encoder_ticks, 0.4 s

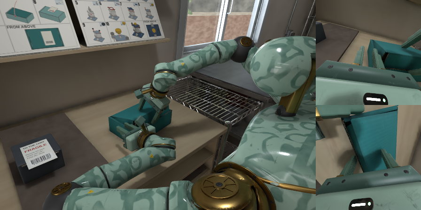R joints 139 3 -118 88 -96 71 -39, 583 29 102, 39 5 -92, 91 13 40, 72. L joints 86 41 -91 133 27 -118 131, 575 149 89, 99 6 -13, 6 -100 1, 24. Torso joints 196. Base. Camera 37 471 521, 65 -59 -47, -66 -75 5
3633,2081,704,3044,959,2859,1608,72,3025,2519,1011,3567,2354,710,3536,24,196,0,0,2048

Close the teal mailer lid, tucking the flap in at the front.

3589,2062,710,2950,1052,2945,1457,72,3054,2569,1037,3632,2411,692,3525,24,196,0,0,2048
